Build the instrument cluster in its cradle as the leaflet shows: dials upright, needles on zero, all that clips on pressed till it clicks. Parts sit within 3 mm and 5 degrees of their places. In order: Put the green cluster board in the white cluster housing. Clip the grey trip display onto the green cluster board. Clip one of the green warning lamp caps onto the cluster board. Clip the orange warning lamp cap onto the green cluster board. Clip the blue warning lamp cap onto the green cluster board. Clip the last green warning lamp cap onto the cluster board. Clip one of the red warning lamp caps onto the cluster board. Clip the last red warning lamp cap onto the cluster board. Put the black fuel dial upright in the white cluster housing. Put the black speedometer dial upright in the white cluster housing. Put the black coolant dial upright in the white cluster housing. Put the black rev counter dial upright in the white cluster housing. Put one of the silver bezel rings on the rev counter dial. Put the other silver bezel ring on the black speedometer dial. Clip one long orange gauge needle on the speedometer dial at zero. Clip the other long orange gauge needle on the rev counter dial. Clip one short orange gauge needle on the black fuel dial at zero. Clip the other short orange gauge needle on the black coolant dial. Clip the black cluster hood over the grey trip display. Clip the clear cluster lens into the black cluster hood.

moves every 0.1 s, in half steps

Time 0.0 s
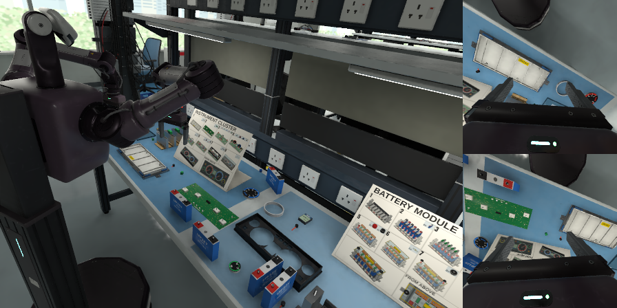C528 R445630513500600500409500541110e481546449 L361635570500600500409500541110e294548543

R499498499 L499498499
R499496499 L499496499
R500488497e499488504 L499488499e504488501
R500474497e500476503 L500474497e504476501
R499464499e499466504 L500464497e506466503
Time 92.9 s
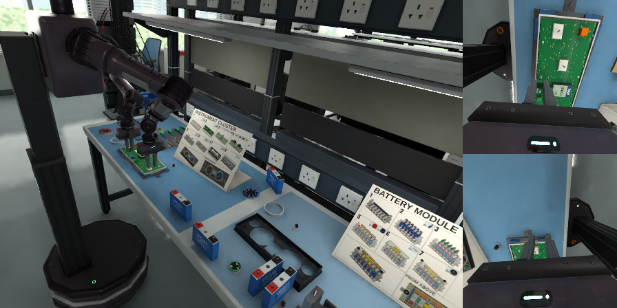C528 R418670518500600500425500433020e456562465 L378675562499600499575501566012e339584622

L499500501
hold
hold
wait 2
R496498501 L497500503
L496500504
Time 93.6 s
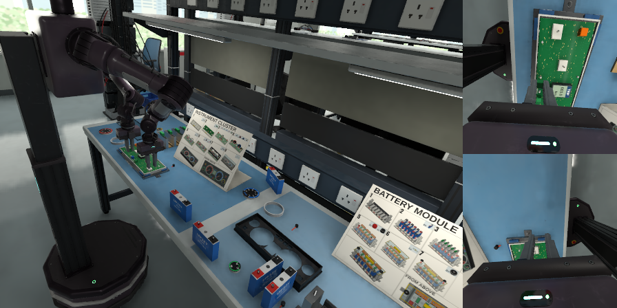C528 R418670519500600500425500433020e456562465 L378675562499600499576501565012e339584622

hold
hold
hold
L499510501501498499500
L500524503
L500528500501498499500
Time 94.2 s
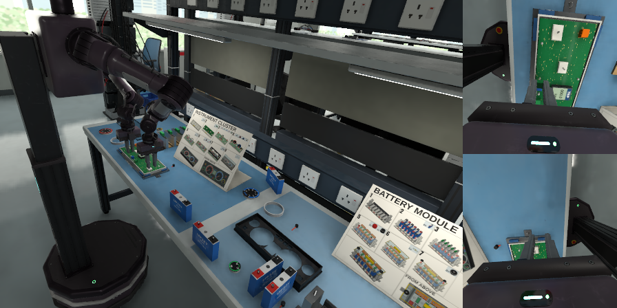C528 R418670519500600500425500433020e456562465 L378678563500600500575500566012e338584621

L499526499
L497522500
L497518500
L497518500
L497516500
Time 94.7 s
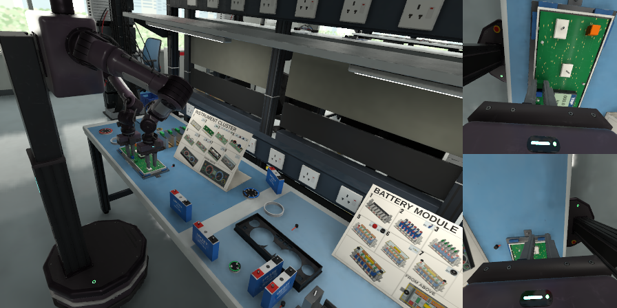C528 R418670519500600500425500433020e456562465 L378683563500600500575500567012e338586620

L497512500
L497510500
R499500501 L497502500
L497492500
hold
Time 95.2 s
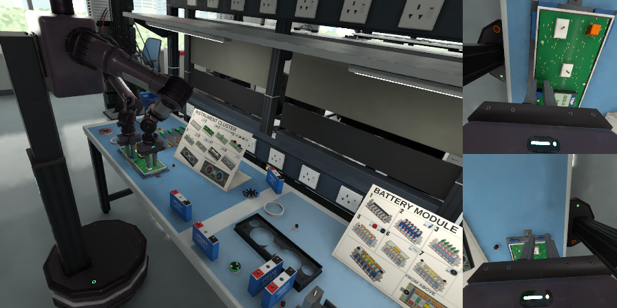C528 R418670519500600500425500433020e456562466 L378683563500600500575500567012e338586620

L497494500
hold
hold
hold
L497500500
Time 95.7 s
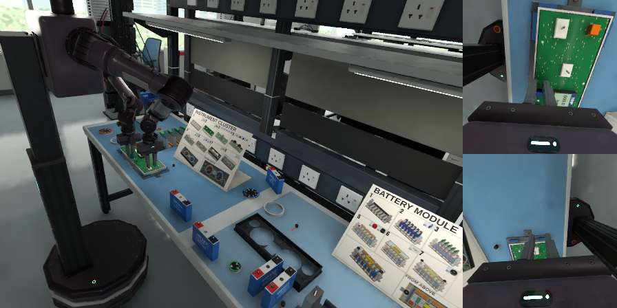C528 R418670519500600500425500433020e456562465 L378683563500600500575500567012e338586620

L497502500500500500510
L497502500500500500508
hold
L499500499500500497500
hold
